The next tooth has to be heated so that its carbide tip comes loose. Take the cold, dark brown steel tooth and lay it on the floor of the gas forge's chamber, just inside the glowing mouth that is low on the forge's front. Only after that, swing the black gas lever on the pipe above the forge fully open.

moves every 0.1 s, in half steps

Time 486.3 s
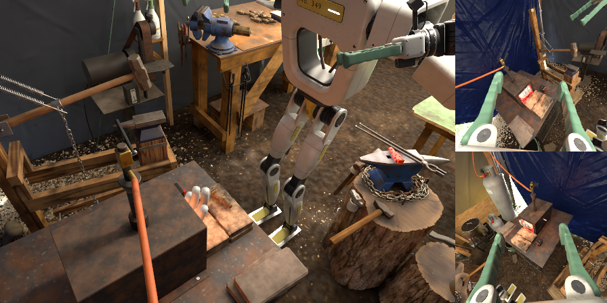C543 R484585517480551416402496521124e466571640 L571585430407533512526539588124e695612415

hold
R498508499e493512493 L498508499e494508498
R495526497501500498500e481536478 L495526497502500497500e486524493
R494546494502500497500e470556466 L486560488506500492500e483540489
R496554495e467564463 L476592482509500489500e485550490
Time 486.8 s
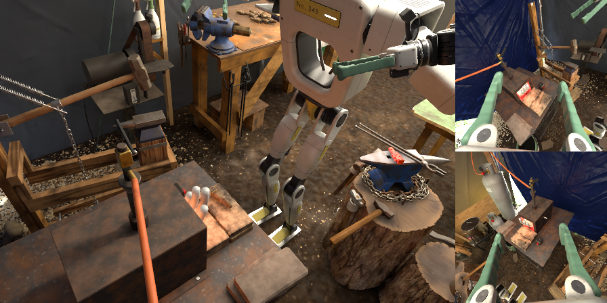C543 R483593516481552417402497521124e462578636 L569595429408537513527535590124e693616414

R492576494503500495500e469576467 L473618480512500486500e487560494
R488586492506500492500e473576475 L481608485509500487500e489556495
R486592488508500491500e479574481 L487594491507500490500e492550494
R489586491507500493500e481568485 L490580493506500492500e493544496
R490578493504500493500e485562490 L492572494506500492500e494540494
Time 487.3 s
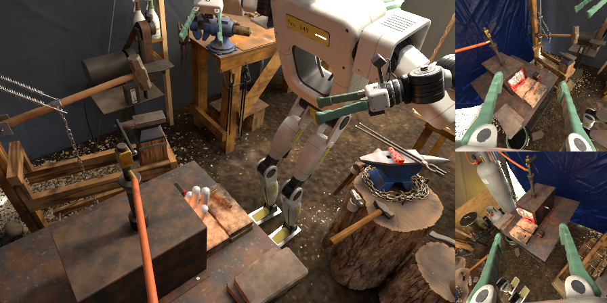C543 R480616514485558420402503520124e455598630 L564621425412545516530525592124e690631413

R490578493504500493500e487564491 L492572494506500492500e494542494
R492576494506500492500e488562489 L493570496504500493500e496542495
R493564496504500493500e488556489 L494562494506500494500e496542495
R497548498e491544489 L497546498e496534492
R498522499501500498500 L498520499501500498500e496518495
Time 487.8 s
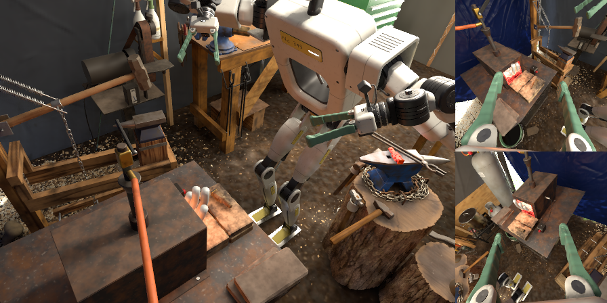C543 R478633512488561422402507521124e452614627 L563637424415549518531519593124e689642411

hold
R500500500
hold
hold
hold
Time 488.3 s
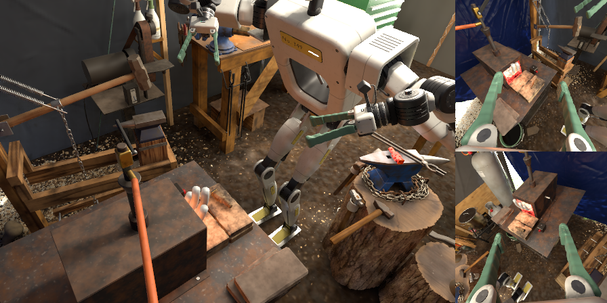C543 R478633512488561422402508521124e452614627 L563637424415549518532520593124e688642411

hold
L499502497
L497504493502500501500
L496504488503500502500
L494506484505498503500e492520502
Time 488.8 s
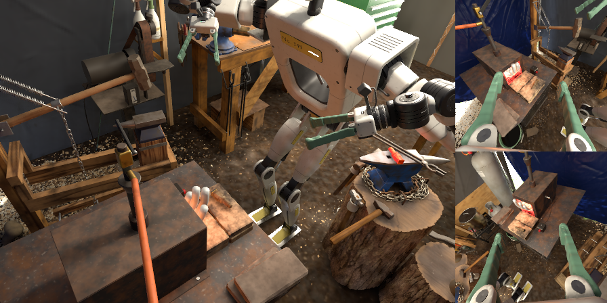C543 R478633512488561422402508521124e452614627 L562638422415548519531518593124e688643411

L491510482505498503500e488524499
L488512478505500503500e488522499
L488514475505500503500e487524501
L484518473507500504500e484528502
L483524472509500504500e483532501
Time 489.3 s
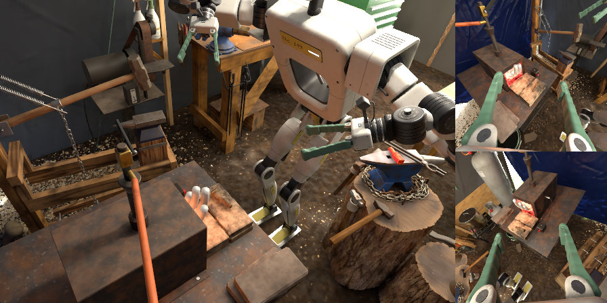C543 R478633512488561422402508521124e452614627 L559642416413544522531514594124e685650411

L480528472509500504500e478534500
L476532472508500503500e476536501
L473538472508500503500e471536500
L469546477508502503500e468538501
L464552481508504503500e464540500
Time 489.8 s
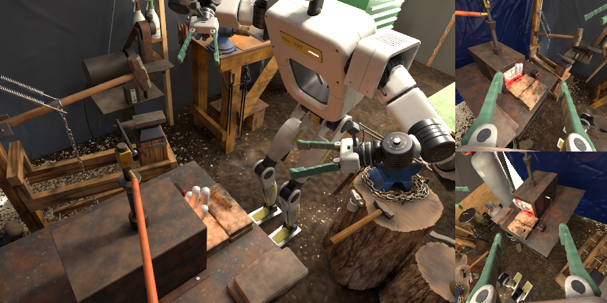C543 R478633512488561422402508521124e452614627 L551652409412539527532507594124e678659411

L461556483509504501500e460538500
L457560488509504501500e458538498
L452564497507506500500e455536499
L449568505506508499500e451534498
L447570511504510498500e448532499
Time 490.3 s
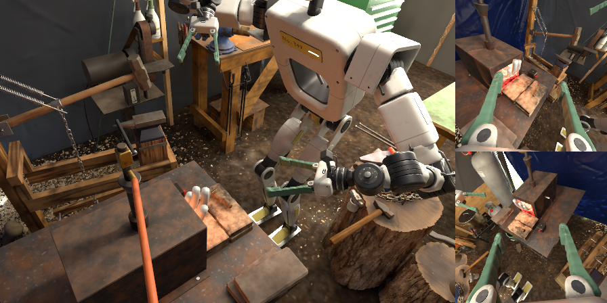C543 R478633512488561422402508521124e452614627 L538669408415537536539500592124e665669411

L447574518504510498500e446530498
L446572524502512497500e445526497
L446572531501512496500e442522497
L446572538499514494500
L449570541499514494500
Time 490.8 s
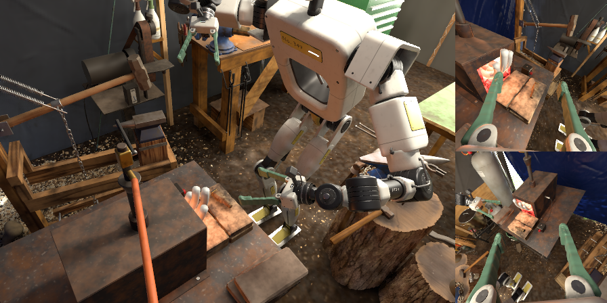C543 R478633512488561422402508521124e452614627 L524689416421539548551497586124e650676410

L452568543497516493500
L457564546496516495500
L460560546494516494500
L466558544494516494500e452502497
L470554542493514496500e456500497
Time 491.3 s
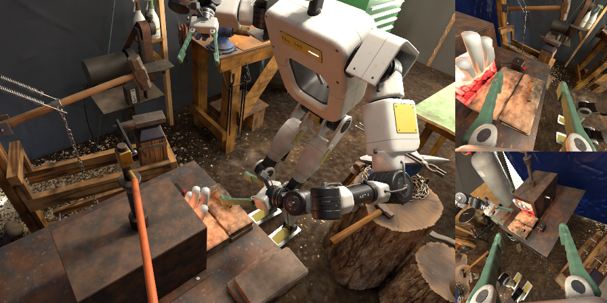C543 R478633512488562422402508521124e452614627 L513706429432544558564497577124e634678410

L473550540493514496500e458500498
L478544536492514494500
L483538532493512496500
L486532529493510496500
L489530524493508496500
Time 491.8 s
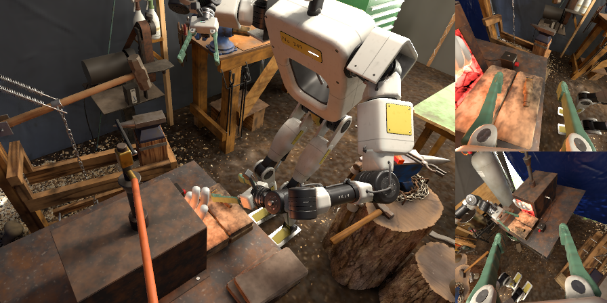C543 R478633512488561422402508521124e452614627 L507717438440551562572499569124e624679410

L491522518495508497500
L494518513497506498500
L496512509498504499500e491492496
L499506504498502499500e496494495
hold
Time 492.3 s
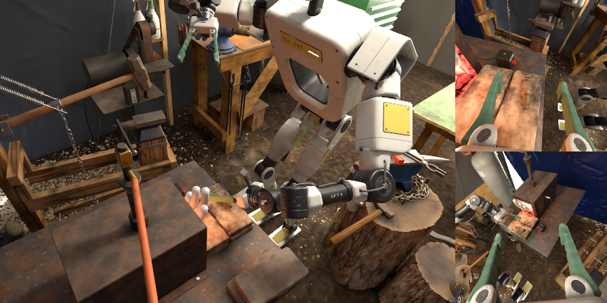C543 R478633512488562422402508521124e452614627 L506720440444553564575500566124e620678410

hold
hold
hold
L497516501500498500460e504496498
L496532499500496500460e505496496
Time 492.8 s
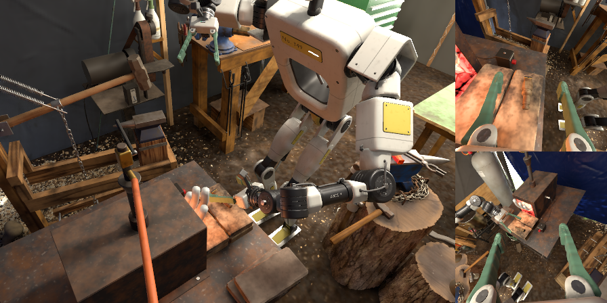C543 R478633512488561422402508521124e452614627 L506723441444553563574500567123e620678410

L493546500500496500460e504506505
L493554500500496500460
L492550504500496500460
L491542506500496500466
L494530506
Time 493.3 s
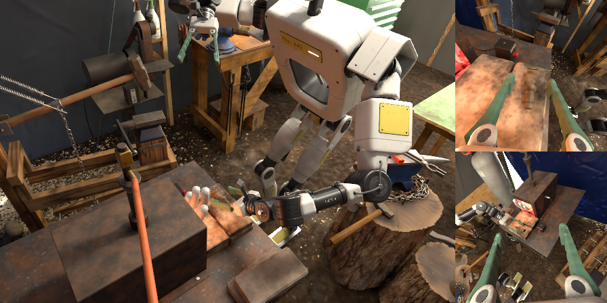C543 R478633512488561422402508521124e452614627 L504735441442553562572499569069e619680412

L495520504
hold
L499502502
L500500500499500502460
L500500500500500500460
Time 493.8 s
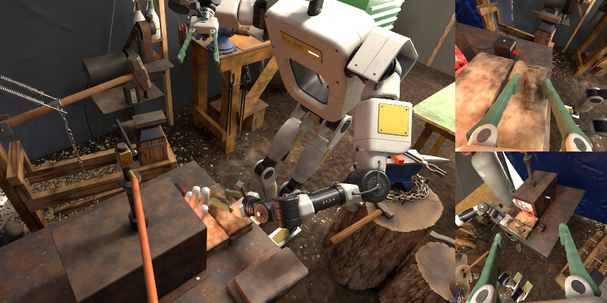C543 R478633512488561422402508521124e452614627 L503737442441553561572500569045e618681413

L500500500500500500460
L500500500500500500462
L500500500
hold
L500498500
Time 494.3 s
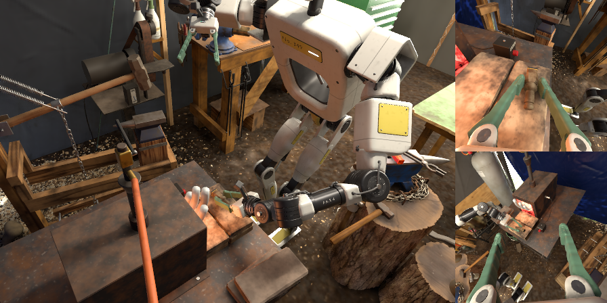C543 R478633512488561422402508521124e452614627 L503737442441553561572500569031e618681413

L500486500
L500470500
L498462499
L500466500
L500480500
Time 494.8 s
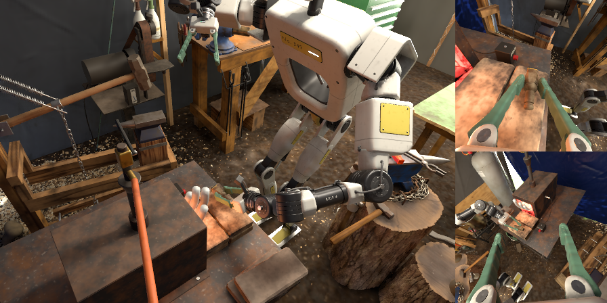C543 R478633512488561422402508521124e452614627 L503730442441553561572500569031e619680412

hold
L500498500
hold
hold
L498498496501490503500
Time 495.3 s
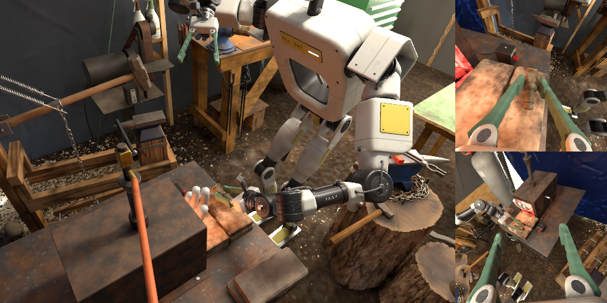C543 R478633512488561422402508521124e452614627 L503730442441553561572500570031e619679411

L495498489501480506500
L491498484502472508500
L488498482501466510500
L488498482501464510500
L489498481502464511500
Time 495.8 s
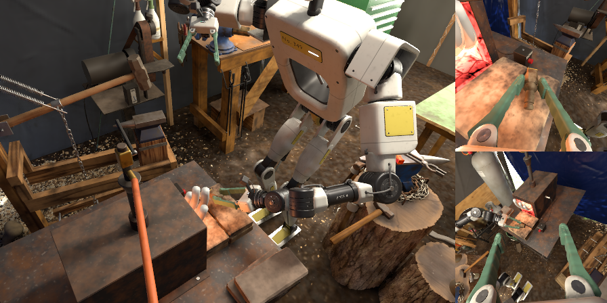C543 R478633512488561422402508521124e452614627 L500730437422548541549504587031e632687418

L489498481502462511500
L489498481502462511500e540542555
L489496481502462511500
L489498481502464511500
L488498482502464511500
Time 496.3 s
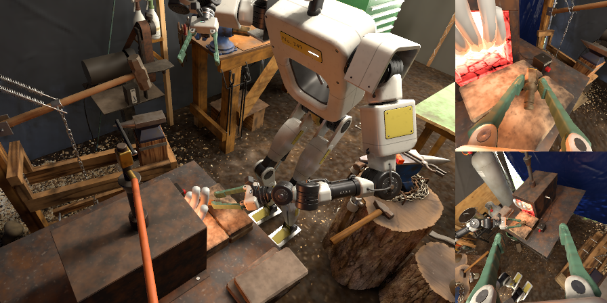C543 R478633512488561422402508521124e452614627 L497730432409539513516505599031e642697432

L487498480501462510500
L487498480502462508500
L487498480501462510500
L486498478501462510500
L484500477501462510500e477528571
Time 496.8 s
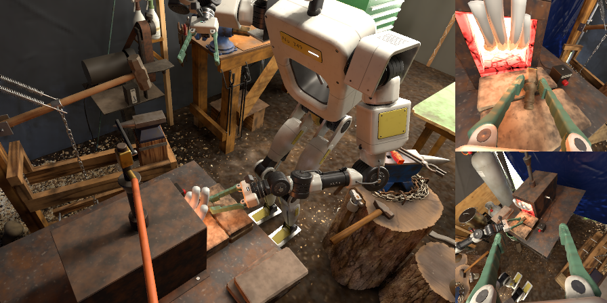C543 R478633512488561422402508521124e452614627 L493729425407531480480503598031e643706450

L481500475501462510500e466518547
L477502473501464510500e455512528
L466502465501464510500e437508516
L454502457499464509500e416502504
L439504450497470505500e400492481
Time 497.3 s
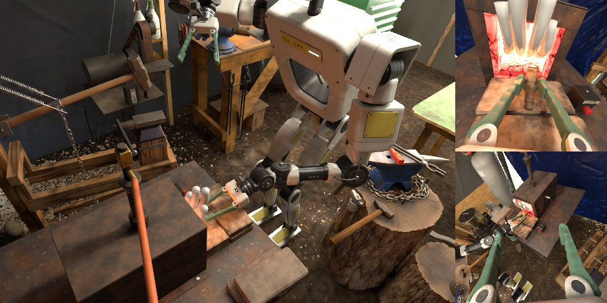C543 R478633512488562422402508521124e452614627 L485731415417524450449500586031e628709457

L428504443498478503500e392480464
L426502441499486502500e400472463
L432500447499492502500e414472474
L434500454e425474486
L438502459
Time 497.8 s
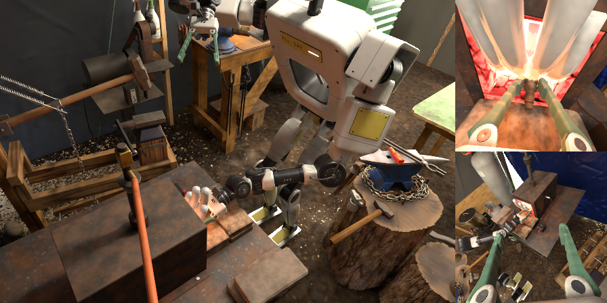C543 R478633512488562422402508521124e452614627 L466733401422522442440499580031e603703451

L450506467
L465514477
L480514487
L491510496
L497504498
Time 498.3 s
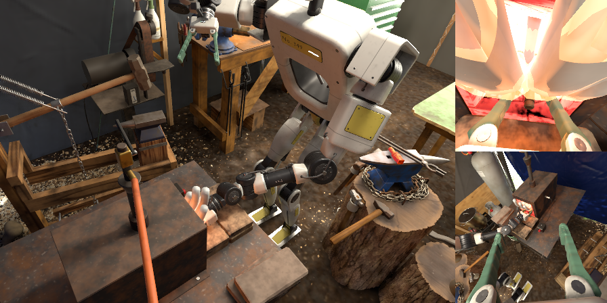C543 R478633512488561422402508521124e452614627 L459735396422522442441500580031e593699450

hold
hold
L498504499500500500519
hold
hold
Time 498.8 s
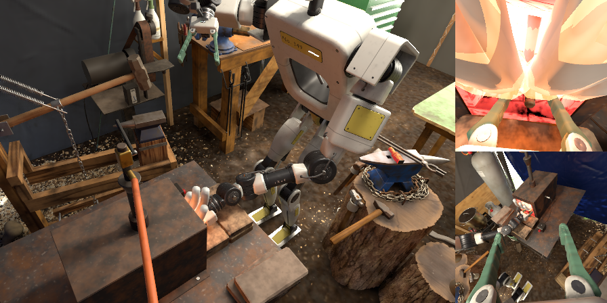C543 R478633512488561422402508521124e452614627 L459736396422523442441500580047e593699450

hold
L505498503
L519498515
L539498528
L556496542
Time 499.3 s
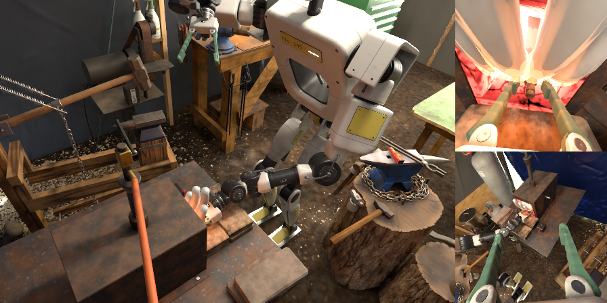C543 R478633512488561422402508521124e452614627 L465735400422523442441500581050e598701451

L568492553
L573490556498500499500
L574486554499500497500
L572474555504500493500e572512497
L568464553509500489500e560502482
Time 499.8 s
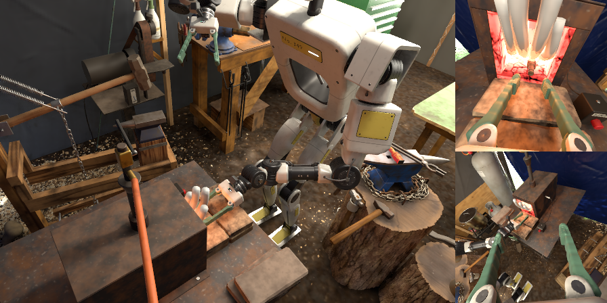C543 R478633512488561422402508521124e452614627 L485730415422527443441500581050e619707451

L554464541509500489500e540492472
L539474528507500490500e520488470
L519486515e506492480
hold
hold
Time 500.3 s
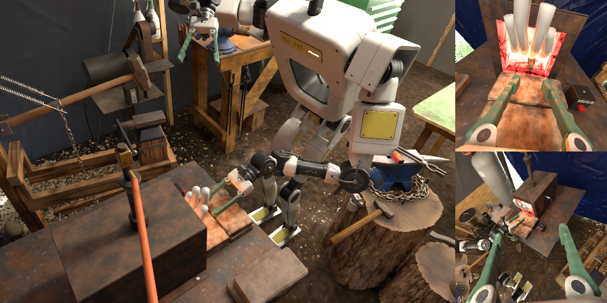C543 R478633512488561422402508521124e452614627 L492726420424534445441500581050e625705446

hold
hold
hold
L498474503500504493500e492484466
L496444507497510486497e481464427
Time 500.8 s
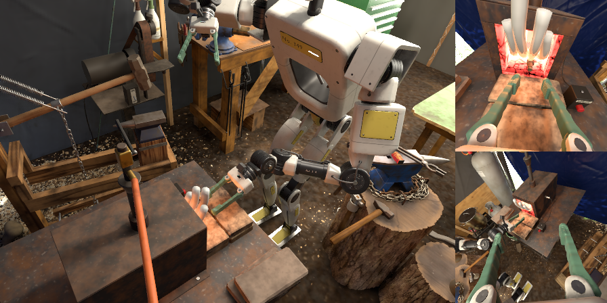C543 R478633512488561422402508521124e452614627 L492722421424536446443502582050e624704443

L493418507494514479500e470442401
L492410512495518475497e464426395
L495414511497516476500e470428408
L498428511497514479500e483454446
L495432511497514479500
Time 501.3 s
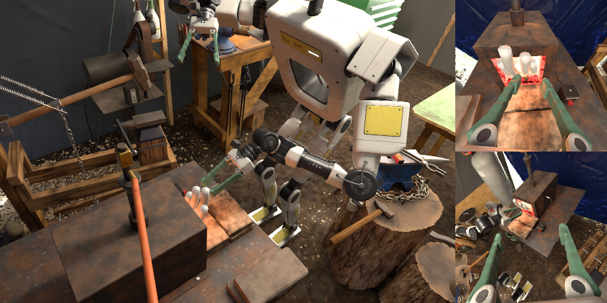C543 R478633512488561422402508521124e452614627 L490701423426549454457516589046e617688421

L493428510496512481500
L494428508495512482500
L489426505493512481497
L481418499489508481500
L469406492483504482500e396474520
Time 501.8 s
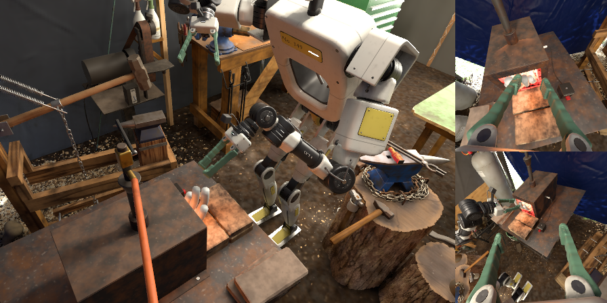C543 R478633512488561422402508521124e452614627 L487679425431558457469530590043e604697437

L461404483479500484500e392450496
L453408481476496486500e399434479
L448410477473494490500
L444412475472492491500
L444412472472492491500
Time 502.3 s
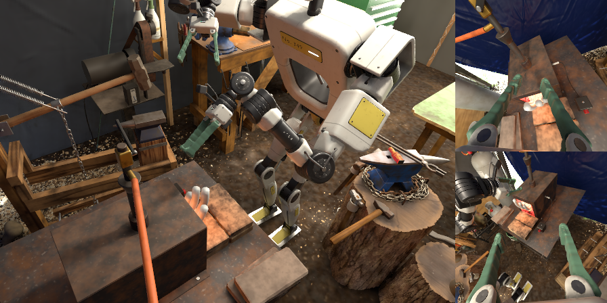C543 R478633512488561422402508521124e452614627 L473655419440553440469554578043e578677430

L444412472472492491500
L444414475474492492500
L444414475473492494500
L444414475471492493500
L444412475472492491500
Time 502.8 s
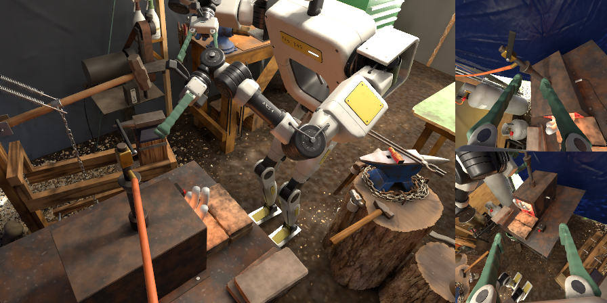C543 R478633512488561422402508521124e452614627 L458631411450538422468575558043e561648425

L444412475472494491500
L447418479474494492500
L457434481480496494500
L470454487486498496500
L484478494491500499500
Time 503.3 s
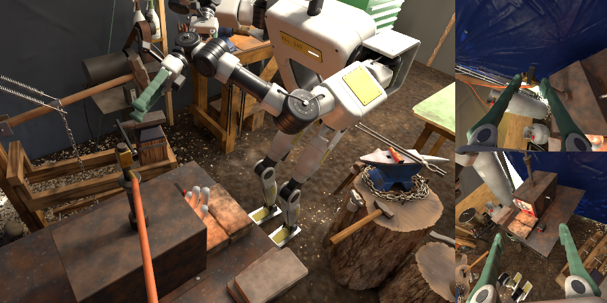C543 R478633512488561422402508521124e452614627 L447613407457525413471587540043e552624429

hold
hold
hold
hold
L494504491500500500493
